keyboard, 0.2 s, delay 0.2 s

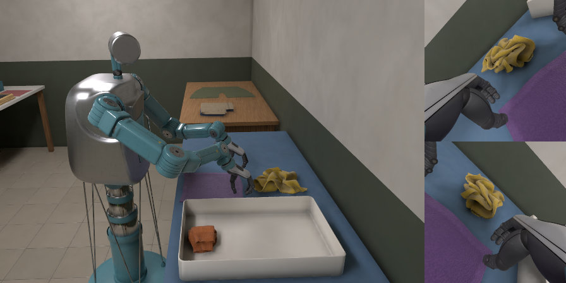R 114 749 1302, -3 100 0, 100 3 1, 35, tips 15 22 124, 21 72 125, 4 72 125. L 112 749 1539, -3 100 0, -100 -3 -1, 36, tips 15 -21 124, 21 -72 125, 4 -72 125. Base. Camera 791, -1 37 93, 100 2 0

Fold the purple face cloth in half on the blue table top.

R> a1 f11 L> a1 f12
